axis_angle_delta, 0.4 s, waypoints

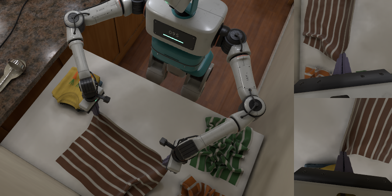R 534 -214 872, 6 0 -100, 100 -2 6, 2. L 592 216 910, 10 -23 -97, -98 -17 -6, 2. Base. Camera 862 276 2121, -38 -22 -90, -49 87 0

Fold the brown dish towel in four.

right position: -0.1 -0.3 6.8; rotation: -0.04 -0.93 0.37 3.8; gripper: 0.5
left position: -2.5 0.1 5.3; rotation: 0.64 -0.45 -0.62 2.9; gripper: 0.0
base: 0.0 0.0 0.0
